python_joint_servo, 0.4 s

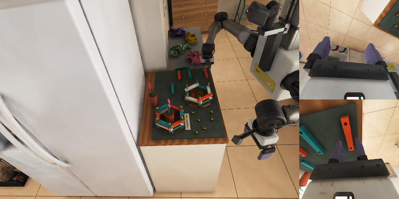R joints 112 84 -123 142 -97 81 -21, 306 -348 68, 0 0 -100, -98 20 0, 33. L joints -12 122 23 96 122 -94 18, 429 475 347, 0 0 -100, 0 -100 0, 94. Torso joints 527. Base. Camera 778 807 1036, 1 -70 -71, -98 15 -15
right.servo_j([1.951, 1.460, -2.146, 2.472, -1.699, 1.416, -0.359])
right.gripper.move(0.033)
left.servo_j([-0.216, 2.121, 0.404, 1.684, 2.122, -1.642, 0.306])
left.gripper.move(0.094)
torso.move(0.527)
base.move(0.000, 0.000, 0.000)

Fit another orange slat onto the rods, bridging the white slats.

right.servo_j([1.933, 1.456, -2.153, 2.467, -1.718, 1.398, -0.356])
